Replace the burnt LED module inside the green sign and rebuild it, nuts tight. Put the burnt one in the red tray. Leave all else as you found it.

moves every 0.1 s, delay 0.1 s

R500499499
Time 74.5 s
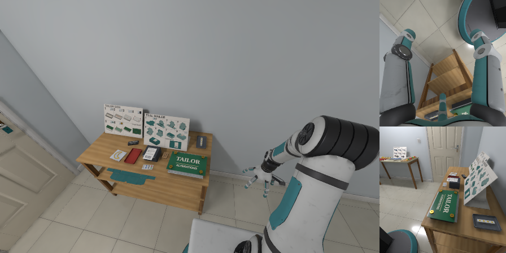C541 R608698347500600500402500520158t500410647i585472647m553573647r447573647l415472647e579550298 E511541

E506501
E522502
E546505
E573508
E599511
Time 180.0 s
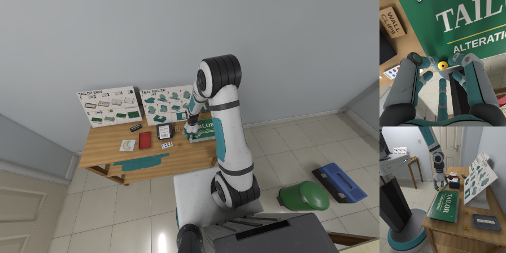C555 R504703376500600500548500412046t500469647i530490647m519525647r482525647l471490647e520551330 E489555

R501506499500499500500t500505500i495502500m497496500r503496500l505502500
R501507499500498500500t500505500i495502500m497496500r503495500l505502500
R501506499501498500500t500505500i494502500m497496500r503495500l506502500
R501506499501498500500t500505500i494502500m497496500r503495500l506502500
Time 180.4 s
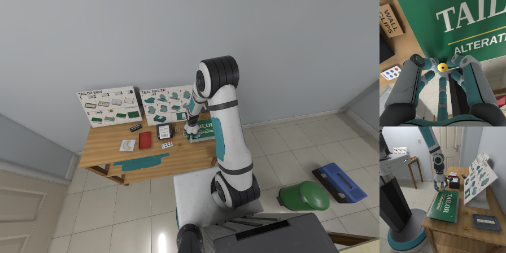C555 R504706376500600500550500413035t500475647i524492647m515521647r485520647l476492647e519552332 E489555

R502507499t500505500i494502500m497496500r504495500l506502500
R502507500500499500500t500505500i494502500m497496500r504495500l506502500
R501506500500498500500t500505500i494502500m497496500r504495500l506502500
R501503499t500505500i494502499m497496500r502497499l501501499
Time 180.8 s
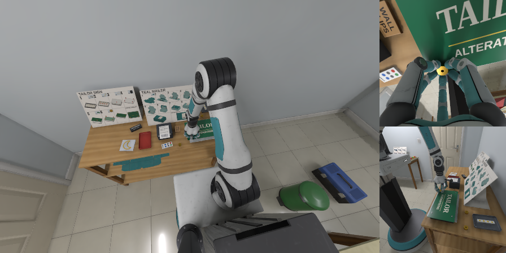C555 R504709376500600500552500414025t500480647i519494647m513517647r488516647l481494648e519554334 E489555

R501501499500495500500t500500499i499500499m498498500r501499499
R501501499500478500500t500503498i493502496m497496497r505494496l508502496
R501501498500460500500t500507496i489503494m494492495r508490494l513504494
R501500498500451500500t500510496i486504493m493489493r510487492l516505493
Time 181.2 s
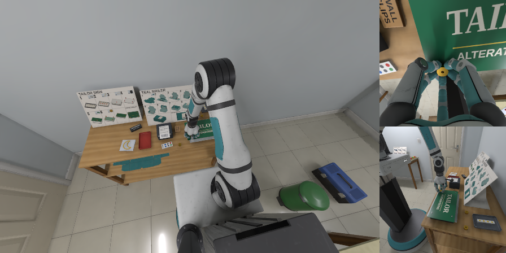C555 R504709376500600500576500435022t500482646i517495647m511515647r489515647l482494647e518555334 E489555

R501500499500449500500l514505493
R502500499500449500500r509489493
R502500499500449500500
R502500499500449500500t500509495
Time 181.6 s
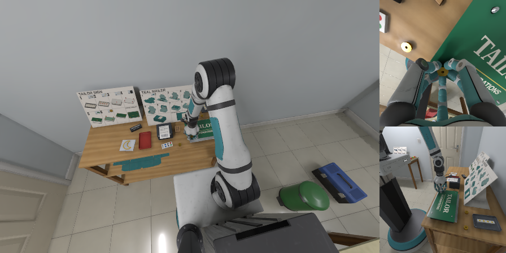C555 R504709376500600500600500506021t500482647i517495647m511515646r489514647l483494647e519555334 E489555

R502500499500449500500
R502500499500449500500
R502500499500449500500
R502500499500449500500
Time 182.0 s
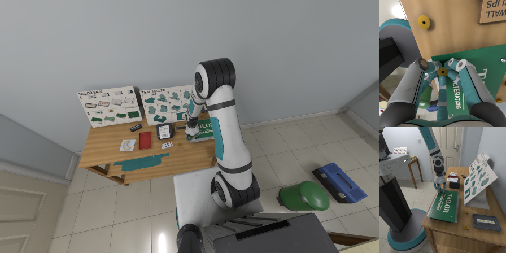C555 R504709376500600500568500574021t500482647i517495647m511515646r489514647l483494647e519555334 E489555

R502500499500448500500
R502500499500447500500
R502500499500447500500
R501500499500447500500
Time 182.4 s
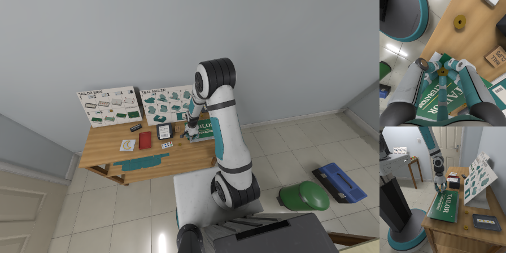C555 R504709376500600500505500600021t500482646i517495647m511515646r489515647l483494647e519555334 E489555

R501500499500447500500i486503493r509489493
R501500500500447500500
R502500500500447500500
R501499499500447500500
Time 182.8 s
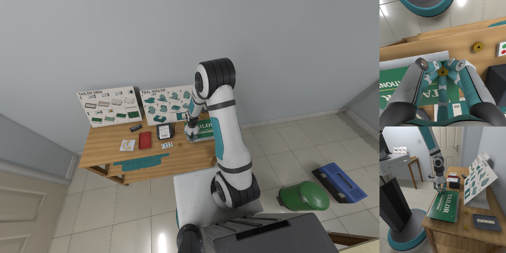C555 R504709376500600500425500567021t500482646i517495647m512515646r489515647l483495647e519555334 E489555

R501499499500447500500
R501500499500446500500m492491494l514504493
R501500499500446500500
R501499499500447500500
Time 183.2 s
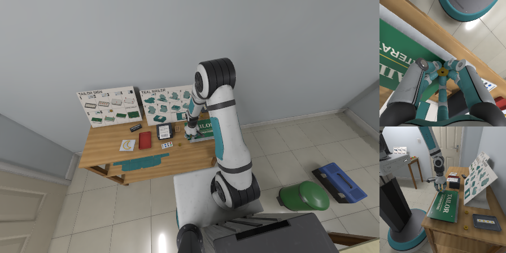C555 R504709376500600499400500492021t500482646i517495647m511515646r489515647l483494647e519555334 E489555

R501500499500447500500
R501500499500447500500
R501499499500447500500
R501500499500447500500
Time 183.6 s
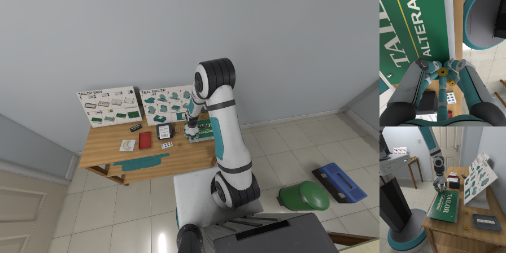C555 R504709376501600499436500423021t500482646i517495647m511515646r489515647l482494647e518555334 E489555

R501500499500447500500
R501499499500447500500
R501499499500452501500
R501500499500471501500
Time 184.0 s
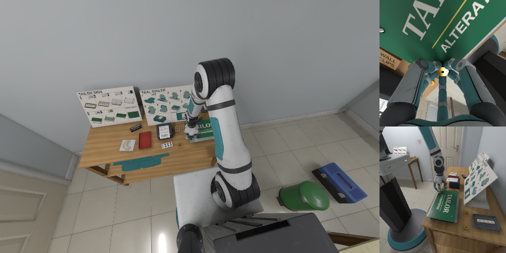C555 R504709376500600500507500400021t500482646i517495647m511515646r489515647l483494647e519555334 E489555

R501500499500490500500
Rt500508496i488503493m493492494r509491494l512503494
Ri487503493m493491494r509490494l513503494
Rt500506497i490502495m495493496r507493496l510502496
Rt500502499i497501499m498498499r502498499l503501499
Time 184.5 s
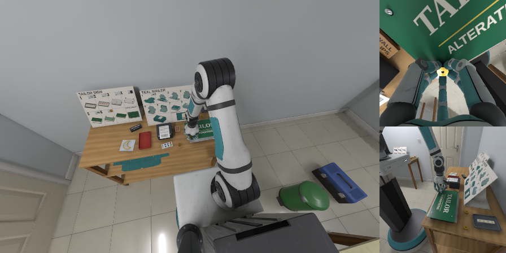C555 R504709376500600500516500401021t500482647i517495647m511515646r489515647l482494648e518555334 E489555

R501500499500501500500t500499500i501500500m500501500r499500500l500500499
R501500499500502500500m500501500r499500500l499500500
R501500499500507500500t500499500m500501500r500501500
R501500499500525500500i501500500m500501500r500501500l499500500
R501499499500542500500t500497499i503499499m502503499r498503499l497499499
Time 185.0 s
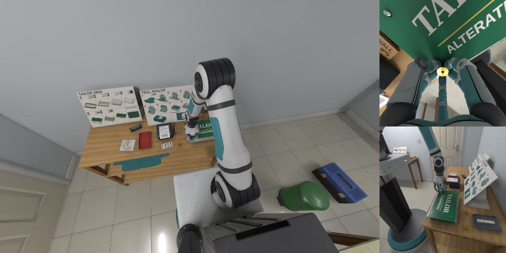C555 R504709376501600500511500401024t500480647i519494647m512516647r488516648l481494648e518555334 E489555

R501499499501550500500t500493499i508498499m504505500r496505499l493497499
R502499500501553500500t500493499i506498499m503504500l494498499
R501499500500554500500t500497500i504499500l497499500
R501499500500554500500
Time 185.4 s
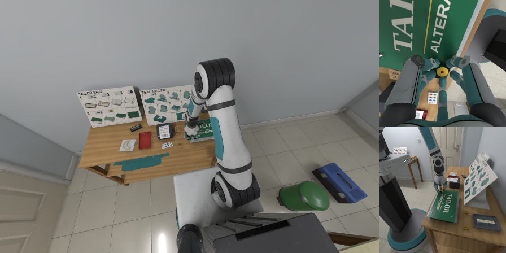C555 R504709376501600500436500423036t500473646i525492646m515521647r485520647l475492647e519555334 E489555

R501499499500553500500t500501501
R501499499500553500500
R501499499500554500500i499500500
R501499500500554501500
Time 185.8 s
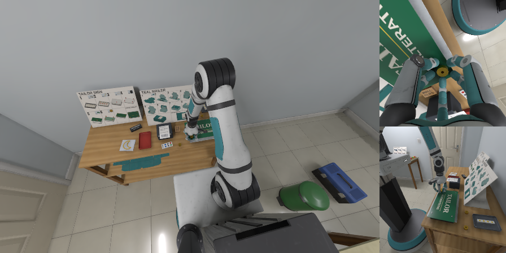C555 R504709376501600499400501493036t500474647i525492646m515521647r484521647l475492647e518555334 E489555

R501499500500553501500
R501499499500553500500
R501499499500553500500
R501500499500553500500
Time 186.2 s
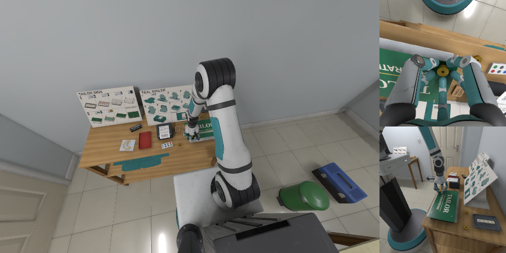C555 R504709376500600499426500567036t500474647i524492646m515521647r484521647l475492647e519555334 E489555

R501500499500553500500
R501499499500552500500
R501499499500552500500
R501499500500551500500
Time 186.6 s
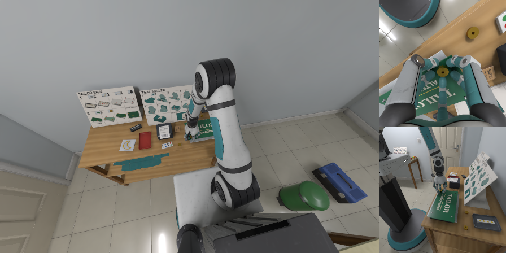C555 R504709376500600500495500600036t500474647i524492646m515521647r484521647l475492647e519555334 E489555

R501499500500551500500
R501499499500551500500
R501499499501551500500
R501499499501551500500
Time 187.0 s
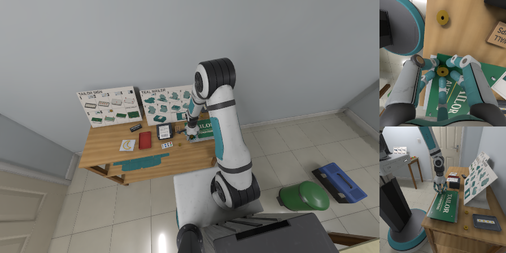C555 R504709376500600500566500575036t500474647i524492646m515521647r484521647l475492647e519555334 E489555

R501499499500551501500
R501499499500551501500
R502499500500551500500
R501499499500551500500
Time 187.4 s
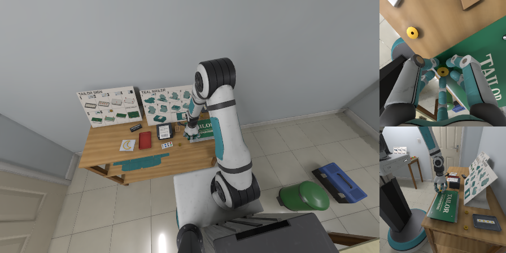C555 R504709376500600500600500508036t500474647i524492646m515521647r484521647l475492647e519555334 E489555

R501499499500551500500
R501499499500551500500
R501499500500551500500
R501500499500549500500
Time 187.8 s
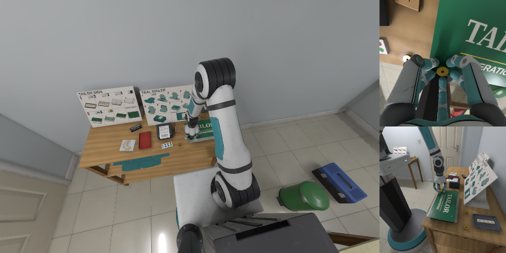C555 R504709376500600500577500436036t500474647i524492646m515521647r484521647l475492647e519555334 E489555

R501500499500532500500
hold
hold
R501499499500500500500
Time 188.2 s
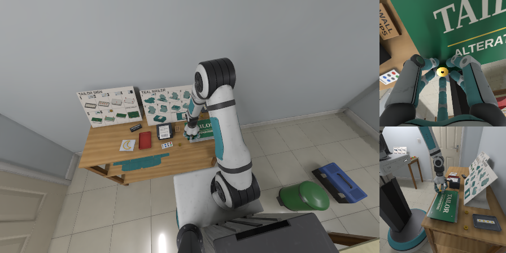C555 R504709376500600500548500412036t500474647i524492646m515521647r484521647l475492647e519555334 E489555

hold
Rt500502500i499500500m499499500r501499500l502501500
Rt500505500i496501500m497496500r503496500l505502500
R501499500501499500500t500506500l505502500
R501499500501498500500t500506500i496501500m497496500r503495500l506502500
R501499499500498500500t500506500i495502500m497496500r504495500l506502500
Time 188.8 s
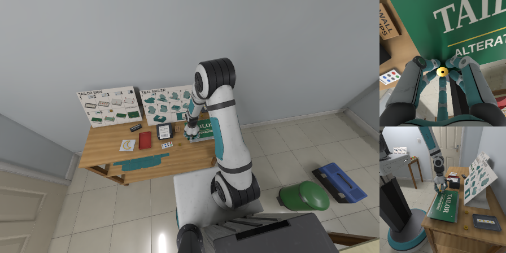C555 R504709376500600500548500412029t500478647i522493647m513518647r486519647l479493647e519555334 E489555

R501499499500498500500t500506500m497496500r504495500l506502500
R501499499500496500500t500500499i495502500m497495500r501499499l501500499
R502500499500480500500t500504498i497501498m498497498r503496497l505502497
R502500499500461500500t500507496i493502496m495493495r506492495l509503495
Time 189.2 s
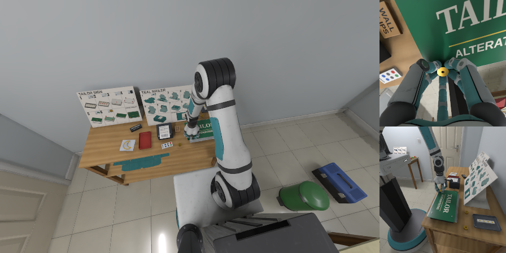C555 R504709376500600501552500414023t500481648i519494647m511516648r488516648l482494648e518554334 E489555

R501500499500451500500t500511495i489503494m494490493r508489494l514505493
R501499499500449500500t500511495i489503494m493489493r509489493l515506492
R501499499500449500500
R501499500500449500500i489504494
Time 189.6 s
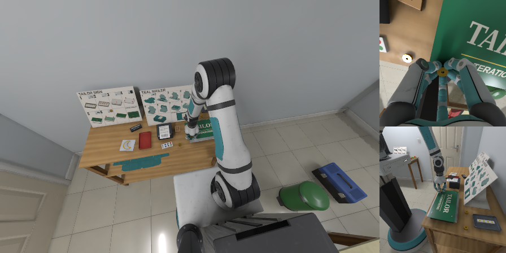C555 R504709376500600501593500464021t500482647i518494646m510515647r489515647l483494647e519555334 E489555

R502499500499449500500l513506493
R502499500499449500500
R501499500500449501500
R501499500500449501500
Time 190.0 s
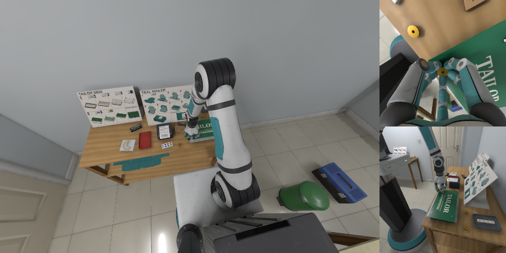C555 R504709376500600500588500548020t500482647i517494646m510515647r489515647l483494647e519555334 E489555

R501499500500449500500
R501499500501448500500
R501499500501447500500
R501499500500447500500m494489493r507488493l513507493
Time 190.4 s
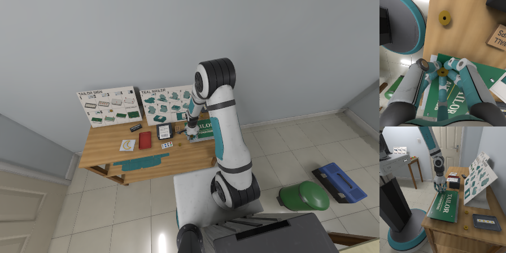C555 R504709376500600500529500596020t500482647i517494646m510515647r489515647l483494647e519555334 E489555

R501499500500446500500
R501499500500446500500
R501499500500447500500
R501499500500447500500
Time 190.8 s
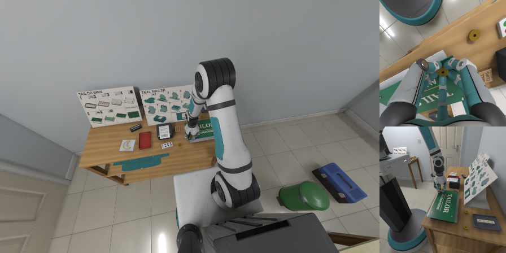C555 R504709376500600499451501587021t500482647i517494646m511515646r489515647l483494647e519555334 E489555

R501499500500447500500
R501499499500446500500
R501499499500446500500
R501499499500447500500
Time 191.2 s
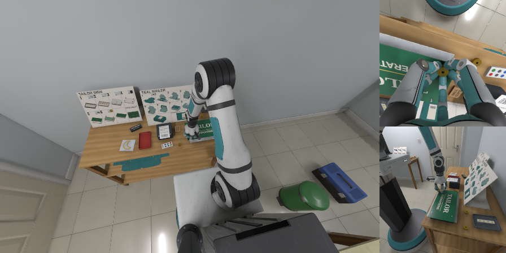C555 R504709376501600499406501535021t500482647i517494646m511515646r489515647l483495647e519555334 E489555

R501499499500447500500
R501499499500446501500
R501499499500446501500
R501499499500447500500
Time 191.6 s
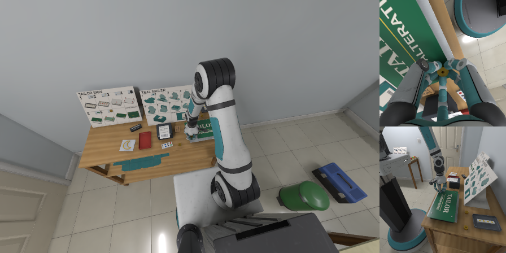C555 R504709376500600500410500457021t500483647i517494646m511515646r489515647l483495647e519555334 E489555

R501498499500448500500
R501499499500449500500
R501499499500449500500
R501498499500450500500
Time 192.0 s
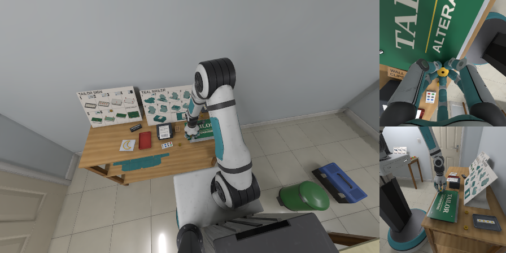C555 R504709376500600500476500403021t500483647i517494646m511515646r489515647l483495647e519555334 E489555

R501499499500466500500
hold
R502499499500498500500
hold
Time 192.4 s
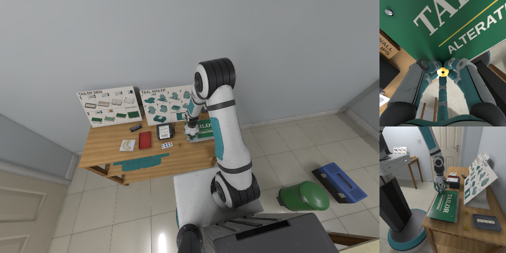C555 R504709376501600500516500401021t500483647i517494646m511515646r489515647l483495647e518555334 E489555

Rt500509496i491503495m494490495r505490495l512505494
Rt500504498i496501498m498496498r502496498l505502498
R501499499500501500500t500499500i501500500m501500500r500501500l500500499
R501499499500502500500l499500500
R501499499500503500500i501500500m500501500r500500499
R501499499500518500500t500499500m500501500r499500500l499500500
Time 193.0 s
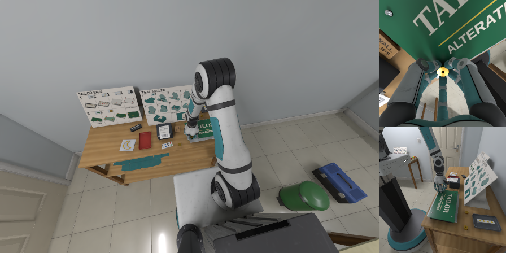C555 R504709376501600500514500401024t500481648i519494647m512516647r489516647l481494648e519554334 E489555

R501499499500538500500t500498500i502500500m501502500r498502500l498500500
R501499499500548500500t500493499i506498500m503505500r496505500l494498499
R501499500501551500500t500492499i507498500m504505500
R501499500501552500500t500495499i504499500m503503500
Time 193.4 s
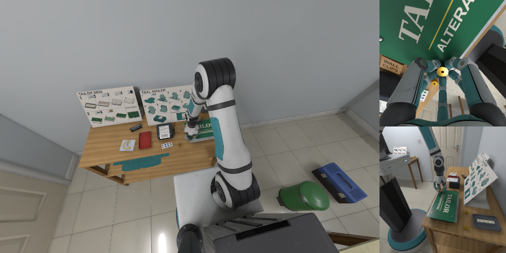C555 R504709376501600500459500409032t500476647i522493647m513519647r486519647l478493647e518554334 E489555

R501499499500552500500t500499500m501501500
R501499499500553501500t500501500
R501499500500554500500
R501499500500554500500
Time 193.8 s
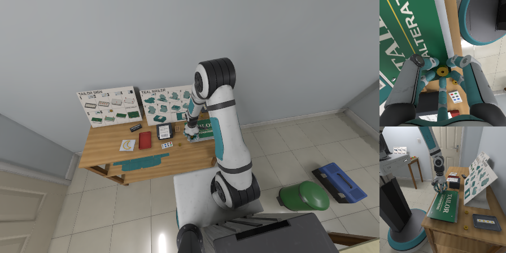C555 R504709376500600500406500466037t500473647i525492647m515521647r484521647l475492647e519554334 E489555

R501500499500553500500
R501500499500553500500
R501499499500553500500
R501499499500554500500
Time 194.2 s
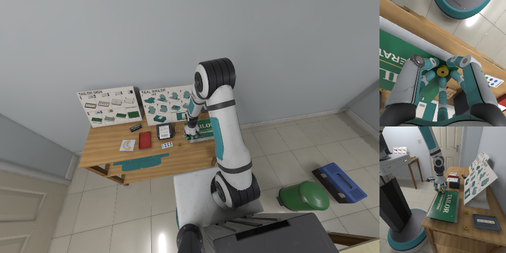C555 R504709376501600500406501534037t500474647i525492647m515521647r484521647l475492647e518555334 E489555

R501499499500554501500
R501499500500553501500
R502499500500553500500
R501499499500554500500
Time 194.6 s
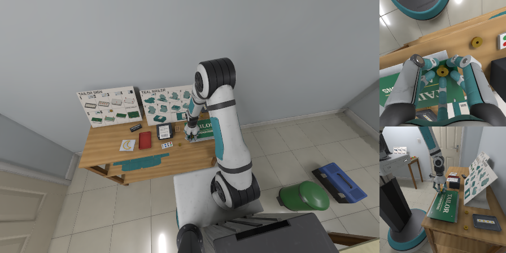C555 R504709376500600499469500595037t500474647i525492647m515521647r484521647l475492647e519555334 E489555

R501499499500554500500
R501499499500553500500
R501499499500552500500
R501499499500552500500
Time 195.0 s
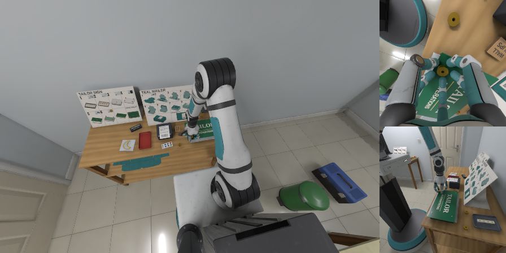C555 R504709376500600499539501592037t500474647i525492647m515521647r484521647l475492647e519555334 E489555

R501499500500551500500
R501499500501551500500
R501499499501551500500
R501499499500551500500
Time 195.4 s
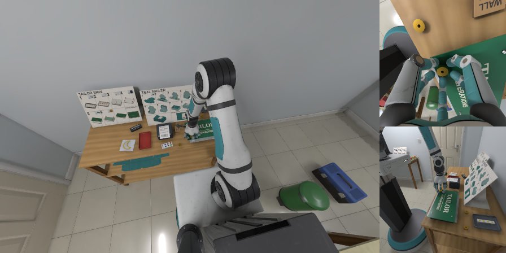C555 R504709376500600500592500539037t500474647i525492647m515521647r484521647l475492647e519554334 E489555

R501499499500551500500
R501499499500551500500
R501499499500551501500
R501499500500551500500
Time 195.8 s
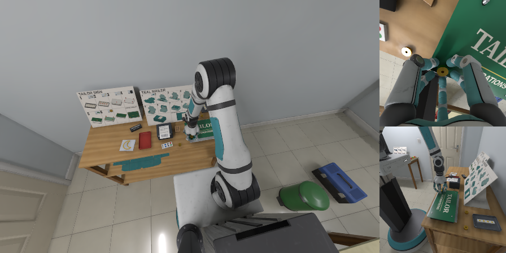C555 R504709376500600500589500455037t500474647i525492647m515521647r484521647l475492647e519554334 E489555

R501499499500550500500
R501500499501536500500
R501500499500516500500
R501499499500503500500
